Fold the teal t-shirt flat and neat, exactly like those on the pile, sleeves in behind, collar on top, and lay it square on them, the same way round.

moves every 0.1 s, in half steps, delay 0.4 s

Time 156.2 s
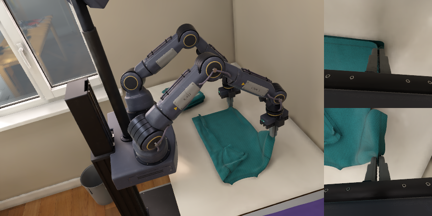C537 R578735474500600500593500537004e516628468 L547753561500600500598500521002e501631549

R494496497 L496498499
hold
hold
hold
hold
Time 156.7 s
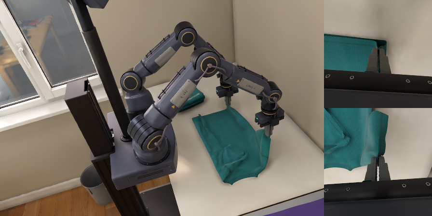C537 R574732473499600500595501531004e513624469 L544752560500600500598500521002e500629549

R484496497500504497500 L494494497
R471494496500508497500 L489488498
R464494495500510500500 L484486497
R463496493500510500500 L483486495
R461496492500512500500 L483488495
R461496492500512500500 L481490497
R460498494500512503500 L479494497
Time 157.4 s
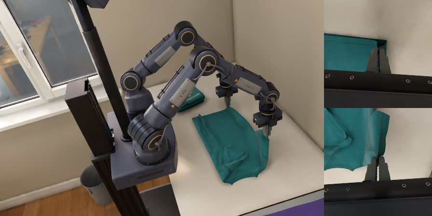C537 R570732473501600500596499528004e510621469 L543751560500600500598500521002e499627549

R459500492499512501500 L477496496
R459502492500512500500 L477498496
R457506491500510500500 L477498496
R457508491500510500500 L476500494
R456510492500512500500 L474500493
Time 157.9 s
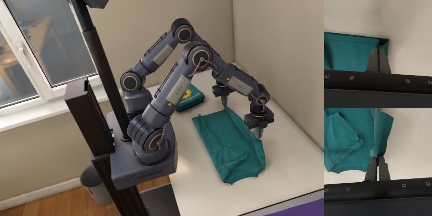C537 R561731471500600500598500518004e505616469 L538748559500600500598500521002e497623548

R456514492500512500500 L476500494
R460514491500512500500 L477500496
R460516491500512500500 L477504496
R460518491500512500500 L478504494
R460522494500510500500 L478508494
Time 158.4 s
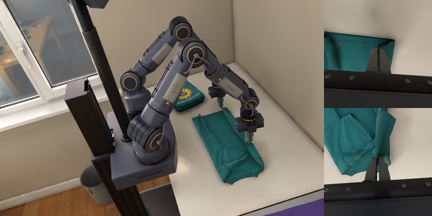C537 R550734469500600500600500507004e502612469 L532749558500600500598500521002e495621548

R463524493500510500500 L481508497
R463526493500510500500 L480512498
R466526493500510500500 L481512497
R468526493500510500500 L483512495
R468526493500510500500 L483510495
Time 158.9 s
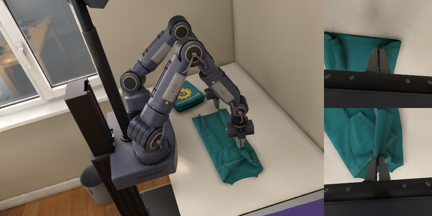C537 R540739467500600500600500498004e501612470 L527750556500600500598500521002e495620548

R468526493500510500500 L486510495
R470526495500510500500 L487510496
R471526493500510500500 L489512498
R473524494500508500500 L487512496
R476522494501508501500 L489510498
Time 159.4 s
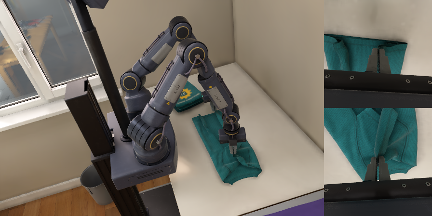C537 R531746465500600499599500488004e504614469 L523753556500600500598500521002e495622548

R480522495501508501500 L490510499
R487514496 L493506499
R493504499
hold
hold
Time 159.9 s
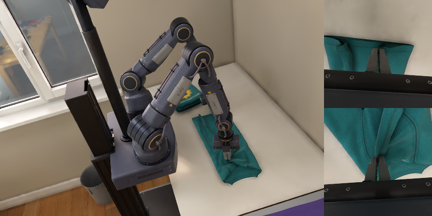C537 R525753464500600500598500480004e509618467 L520757555500600500598500521002e497624549

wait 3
R499504499500502497500 L494502497
R499510499 L489506498
R497514500500504500500 L486508498
R499514501 L484508497
R499512499500504500500 L486508495
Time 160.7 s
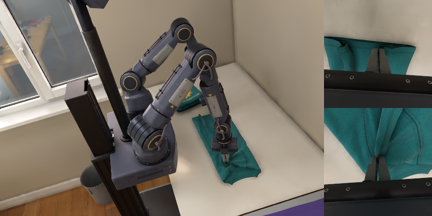C537 R524754463500600500598500479004e510619467 L520757555500600500598500521002e497624549

R499512499 L487506496
R499508499500502500500 L490504499
hold
hold
hold
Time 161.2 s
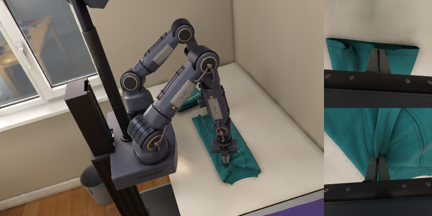C537 R524758463500600500597500476004e512622466 L516760554500600500598500521002e498625549

R497500500500500500511 L499498499500500500513
hold
hold
hold
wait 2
R500498500500500500515 L500500500500500500515
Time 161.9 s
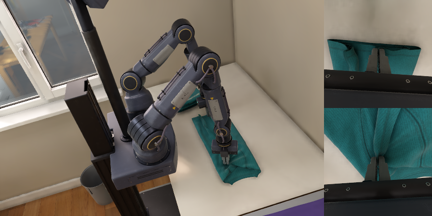C537 R523759463500600500597500476011e513623466 L516760554500600500598500521014e498625549

hold
hold
hold
hold
hold
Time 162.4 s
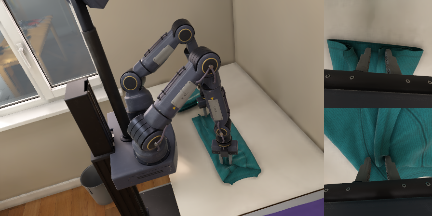C537 R524759463500600500597500476030e512623467 L516760554500600500598500521030e498625549

R486498501 L489498498
R475498504 L477496496
R475496504 L476494494
R483494504 L481494494
R492490503 L488492495
R499488501 L490488496
R503482500 L491484498
R504478498 L493480496
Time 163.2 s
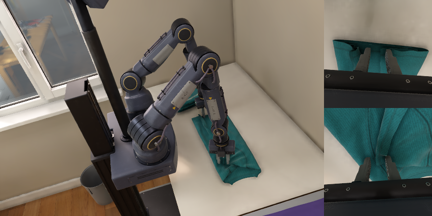C537 R520758464500600500597500476030e512621466 L512760553500600500598500521030e497624549

R508474500 L494476495
R514474499 L496474496
R520470502 L494474497
R523468502 L496472496
R527468500 L497470497
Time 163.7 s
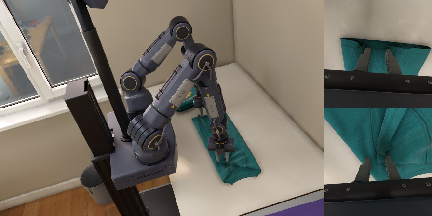C537 R520754464500600500597500476030e508617468 L510756552500600500598500521030e494620548

R530470500 L499472499
R518480500 L499482499
R506492500
hold
hold
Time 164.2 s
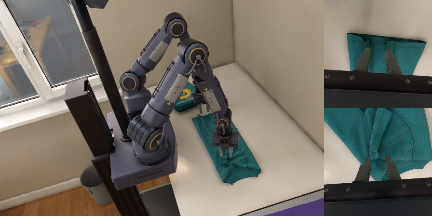C537 R527746465500600500597500476030e502613470 L510749552500600500598500521030e489614546

hold
R497500500
R497502500
R497502500
hold
hold
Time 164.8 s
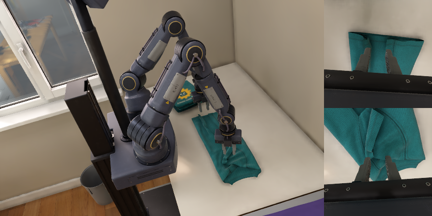C537 R528745465500600500597500476030e501613471 L510747552500600500598500521030e489613546

R500498503501492499500 L494498495500508500500
R502498504501484499500 L490498491500518500500
R503500503500480500500 L488498489500522500500
R504500504500480500500 L488500489500522500503
R504500504500478500500 L488500489499524499500
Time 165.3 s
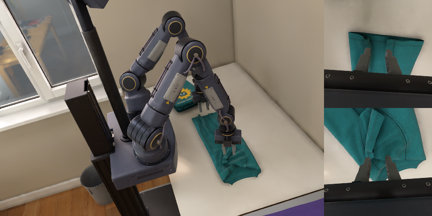C537 R528745465500600500598500478030e502613470 L509747551500600500598500519030e489613546

R506498505500478500500 L485500489500526500500
R506500505500478500500 L485500489500526500500
R504500504500476500500 L487500488500528500500
R503502503500474500500 L488500489500528500500
R504500504500474500503 L487500491500528500503
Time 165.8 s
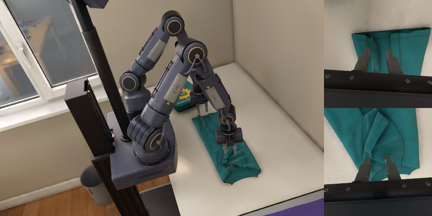C537 R530745466500600500600500497030e503613470 L506747549500600500600500497033e488613546

R504502504500474500500 L487500491500528500500
R503502505500474500500 L488500489500528500500
R504502504500474500500 L488500489500530500500
R503502503501474499500 L488502489500530500500
R503504503501474499500 L488502492500530500500
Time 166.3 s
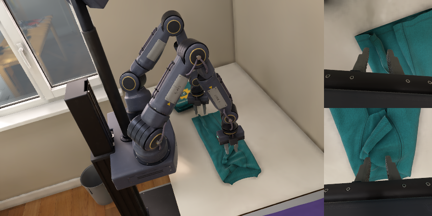C537 R531746468500600500598500520030e504614468 L503748546500600500596500472036e488612546

R503504503500474500500 L490502493500530500503
R502504504500474500500 L490502493500530500500
R502504504500472500500 L490504493500530500504
R501506501500472500500 L491504492500530500500
R501506501500474500500 L493504493500530500500
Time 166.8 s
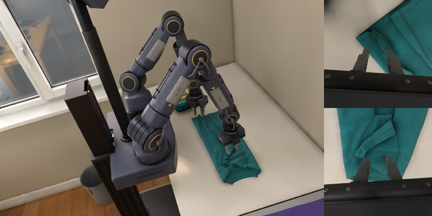C537 R533747469500600500590500543033e506615467 L501748544500600500584500446036e488612545

R501506501500474500500 L494504495499530499500
R501506501500474500500 L493504496499528499503
R500506500500474500500 L493504496500528500500
R499506501500476500500 L493506496501528499500
R499508501501476499500 L494506497501528499500
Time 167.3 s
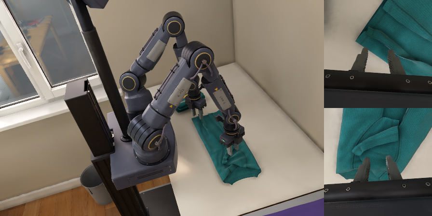C537 R534749470500600500577500564033e508616465 L499750542500600500566500425040e489613545

R500508500501476499500 L494506497500528500500
R500508500500476500500 L496506499500528500500
R499508501499478499500 L496506499500524500500
R497516500 L496514499500514500500
R497524500500496500500 L497522500500504500500
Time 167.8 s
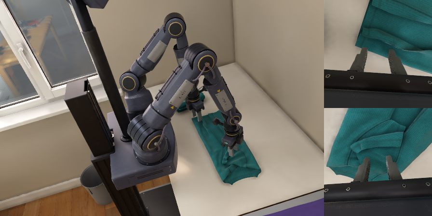C537 R534751470500600501560500580033e510618463 L498751541500600500545500410043e490615544

R500530500 L497530500
R499532499 L499532499
R499520499 L499520499
hold
L497500500
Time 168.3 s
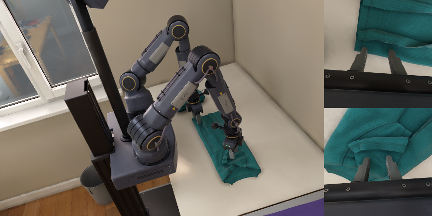C537 R534756470500600500551500586033e513622464 L497756541500600500534500406043e494620542

hold
hold
hold
hold
R500496500
hold
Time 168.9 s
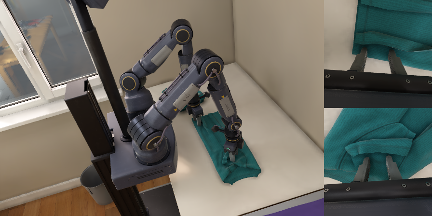C537 R534759470500600500551500586033e515624464 L497759541500600500534500406043e496622541

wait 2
R493498502 L504498501
R489498503 L510498504
R486500506 L513500504
R485500508 L514500502
R482500508 L516498503
R482498508 L516498503
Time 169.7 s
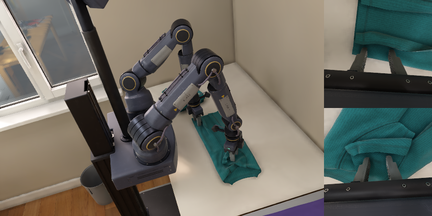C537 R534759470500600500551500586033e514624465 L498759542500600500534500406043e496622542

R485498508 L516498503
R485498508 L516500503
R484500509 L514500502
R484500509 L514500502
R485500508 L514500502e501504520
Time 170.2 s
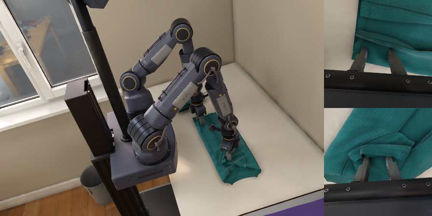C537 R530759472500600500551500586033e513623467 L502759542500600500534500406043e496623545

R485500508 L516500503e501506520
R485502508 L513502504
R486502506 L509502502
L504500501
R496500502 L503500500
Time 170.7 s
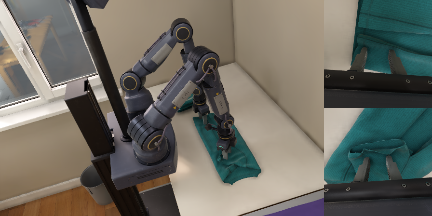C537 R526759475500600500551500586033e512623470 L507760543500600500534500406043e497623549

hold
hold
hold
hold
hold
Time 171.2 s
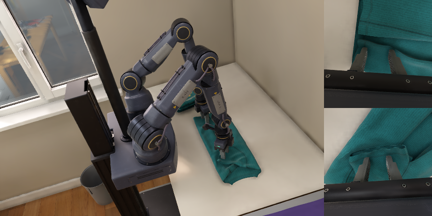C537 R524759476500600500551500586033e511624471 L509760544500600500534500406043e497624550

R493498505
R485500508 L500500500
R485502508 L500502500
R489502506 L500504500
R493504502 L500504500
R494506500 L500504500
R497504500
L499502499
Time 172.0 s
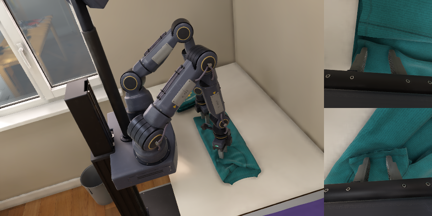C537 R522760477500600500551500586033e510624473 L509761544500600500534500406043e497625550

hold
hold
R497480500 L499482499
R497460500 L499462499
R500450500500502500500 L497454500500502500500
R501454501500506500500 L497458500500504500500
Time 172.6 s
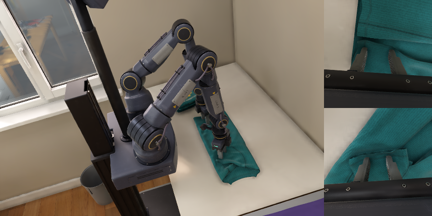C537 R522761478500600500551500586033e511624474 L509761544500600500534500406043e498625549

R506456505500510500500 L496460502500504500500
R512456511500512500500 L493460502500506500500
R521456516500512500500 L489460503500506500500
R528458523500514500500 L488460505500506500500
R534460528500514500500 L484462509500506500500
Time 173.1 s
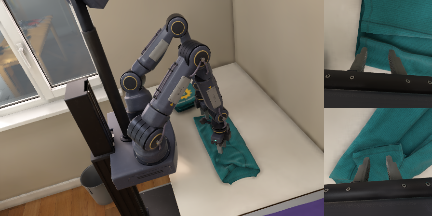C537 R522749478500600500555500584033e503615471 L509751544500600500532500405043e490617553

R540462533500512500500 L482464511500506500500
R546466539500512500500 L479468511500506500500
R549472541500512500500 L479474511500506500500
R553476542500512500500 L477478511500506500500
R556480545500512500500 L475480513500506500500
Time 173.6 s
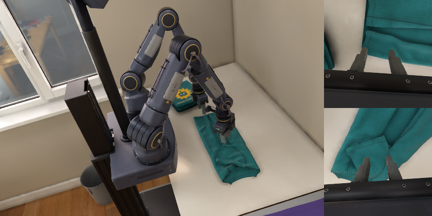C537 R530739485500600500564500577033e497610473 L506741546500600500527500404043e481608557

R556486545500512500500 L475486513
R549490541501510499500 L479490511500504500500
R533494527 L486494506
hold
hold
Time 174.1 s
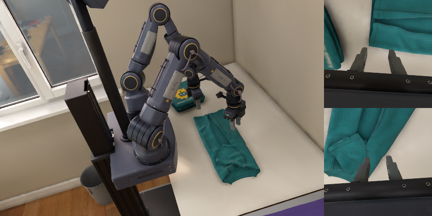C537 R545733497499600500572501569033e498614479 L500735550500600500522500403043e473604561

R497500497500500500500
R499498499
hold
B500500501
B499502507
B498506519
